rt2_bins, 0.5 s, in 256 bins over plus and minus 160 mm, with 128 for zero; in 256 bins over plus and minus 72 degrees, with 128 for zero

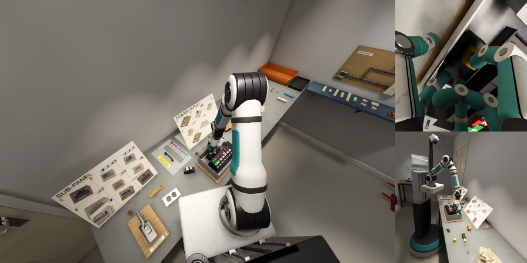R 496 -79 93, 4 -3 -100, -97 -25 -3, 53, tips 0 -59 147, 28 -7 139, -12 -17 93, -14 20 147, -23 -7 147. Base. Camera 14 167 922, 62 -15 -77, -23 -97 0

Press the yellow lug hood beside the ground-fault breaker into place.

0 129 129 169 128 128 128 169 128 128 128 126 129 125 128 128 128 128 128 128 128 128 128 128 128 128
